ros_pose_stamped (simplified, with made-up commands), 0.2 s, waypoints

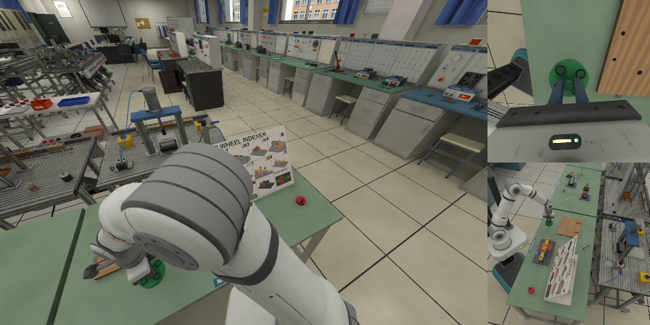R 140 489 100, 0 1 -100, 73 69 0, 20. Base. Camera 7 161 715, 75 10 -65, 13 -99 0
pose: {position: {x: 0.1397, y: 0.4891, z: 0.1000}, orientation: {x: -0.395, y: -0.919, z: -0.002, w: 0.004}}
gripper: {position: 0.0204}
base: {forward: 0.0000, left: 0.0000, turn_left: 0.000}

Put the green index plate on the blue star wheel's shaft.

pose: {position: {x: 0.1742, y: 0.4480, z: 0.1078}, orientation: {x: -0.316, y: -0.949, z: -0.002, w: 0.001}}
gripper: {position: 0.0000}
